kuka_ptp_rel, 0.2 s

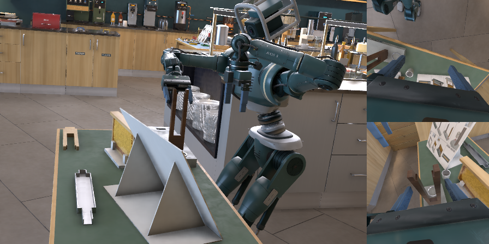R joints 91 28 -89 104 -76 34 -16, 440 105 236, 8 85 -52, 100 -9 1, 82. L joints -15 105 38 118 114 -102 38, 330 361 282, -1 0 -100, 0 100 0, 110. Torso joints 360. Base. Camera 1019 1702 598, -34 -90 -26, -94 33 9

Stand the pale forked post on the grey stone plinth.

R: PTP_REL {A1 0.23, A2 1.80, A3 0.81, A4 1.23, A5 0.98, A6 0.93, A7 -0.60}
